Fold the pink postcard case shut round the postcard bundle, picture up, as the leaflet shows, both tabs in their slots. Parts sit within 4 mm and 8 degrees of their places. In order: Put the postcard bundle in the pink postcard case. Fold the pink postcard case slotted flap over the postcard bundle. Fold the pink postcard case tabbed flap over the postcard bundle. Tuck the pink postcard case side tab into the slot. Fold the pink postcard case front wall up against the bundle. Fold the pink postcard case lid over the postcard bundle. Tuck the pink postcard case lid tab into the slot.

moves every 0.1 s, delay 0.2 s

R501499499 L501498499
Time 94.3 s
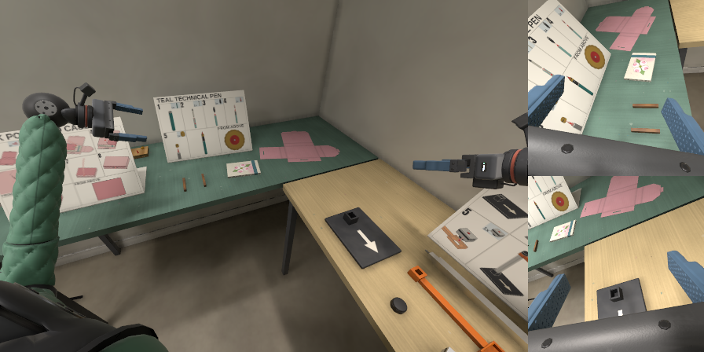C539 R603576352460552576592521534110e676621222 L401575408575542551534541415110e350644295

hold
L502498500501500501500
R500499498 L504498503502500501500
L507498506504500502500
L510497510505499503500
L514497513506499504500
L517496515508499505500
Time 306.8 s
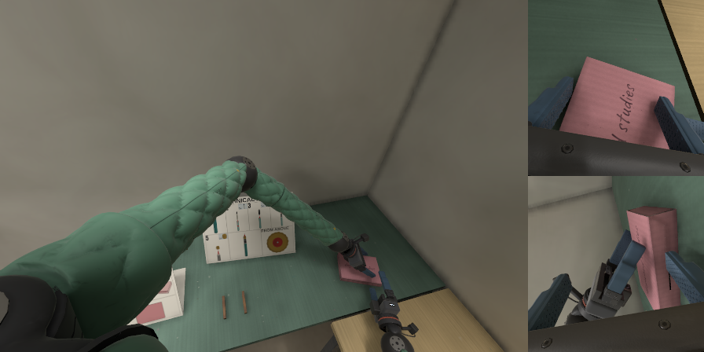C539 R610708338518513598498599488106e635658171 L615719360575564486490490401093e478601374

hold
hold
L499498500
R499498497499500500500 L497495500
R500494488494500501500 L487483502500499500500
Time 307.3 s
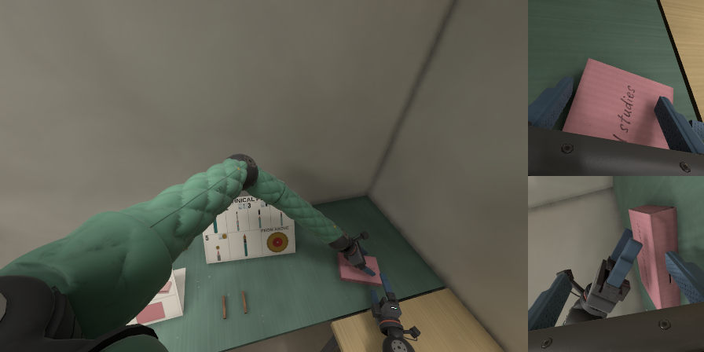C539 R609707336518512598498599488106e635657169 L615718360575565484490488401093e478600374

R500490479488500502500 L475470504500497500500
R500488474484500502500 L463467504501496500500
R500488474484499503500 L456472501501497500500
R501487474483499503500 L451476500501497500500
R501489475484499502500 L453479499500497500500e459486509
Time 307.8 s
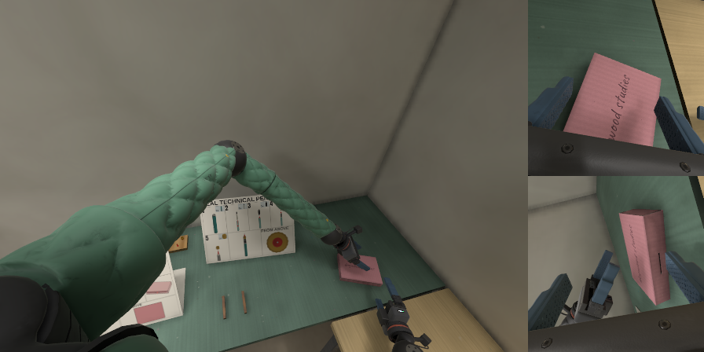C539 R609704329517527595495596473106e645648166 L606709362575565488493489401093e469590380

R500493484490500501500 L471487499500498500500e475494504
R500497493496500501500
hold
L500499499
hold
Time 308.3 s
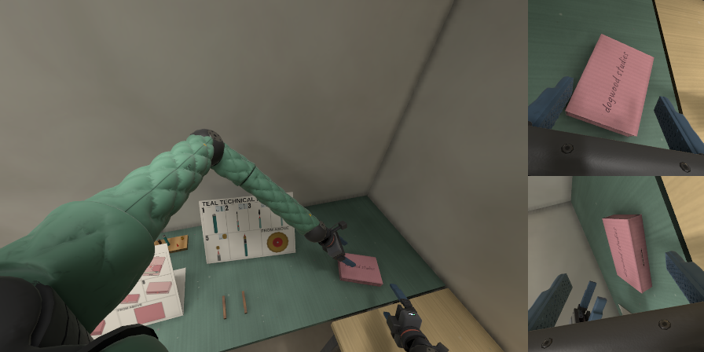C539 R611700319515547587492588454106e661631168 L590701362576565492498490401093e453583384

hold
hold
R498498500
hold
hold
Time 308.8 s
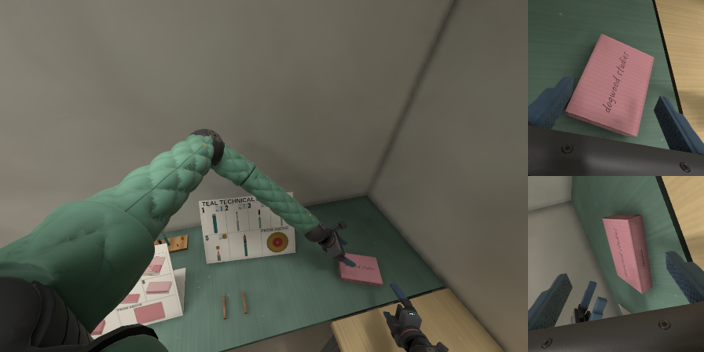C539 R610701319515547587492588454106e660631168 L589701362576565491497490401093e452583384

R499499499
hold
L498498500
hold
hold
hold
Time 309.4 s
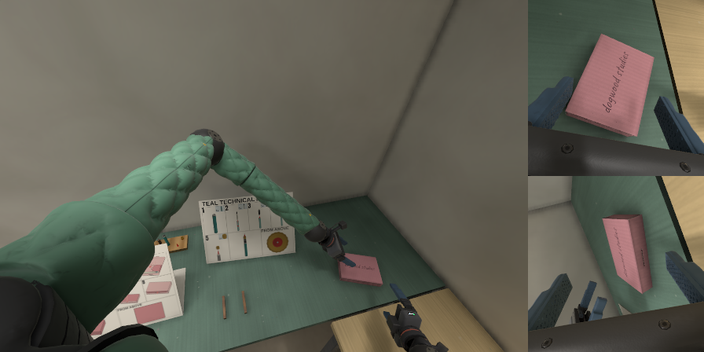C539 R610701319515547587492588454106e660631168 L589701362575565491497490401093e452583384

L499499499
hold
hold
hold
hold
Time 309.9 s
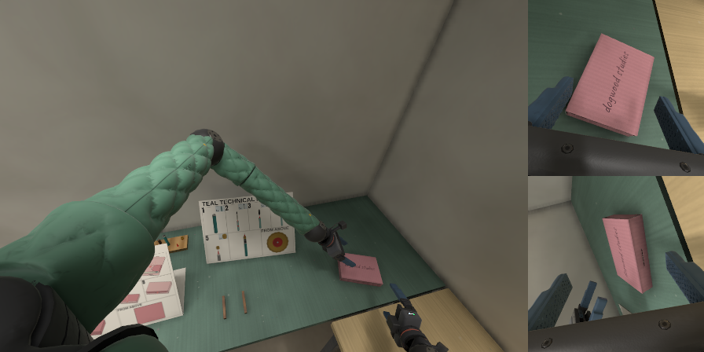C539 R610701319515547587492588454106e660631168 L589701362575565491497490401093e452583384

hold
hold
hold
hold
hold
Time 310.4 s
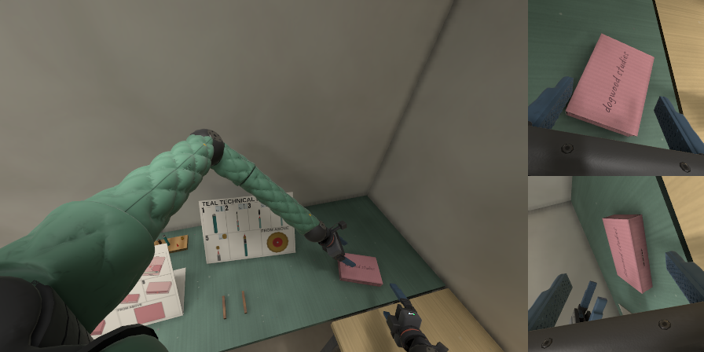C539 R610701319515547587492588454106e660631168 L589701362575565491497490401093e452583384

done
